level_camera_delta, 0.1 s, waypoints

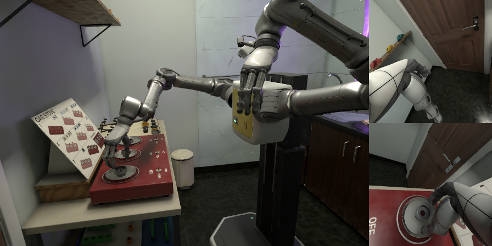R -281 399 845, 0 100 0, -53 0 -85, 67, tips 12 9 134, 26 92 136, 7 92 136, -11 43 71. L 171 129 589, 0 100 0, 53 0 85, 104, tips 9 10 133, 25 -112 135, 6 -113 135, -11 -113 131. Base. Camera 535, -1 28 96, 100 4 0

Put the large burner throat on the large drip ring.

R505481574500500501501t500500500i500499500m500500500r500500499 L500500501500500500500 B500500500
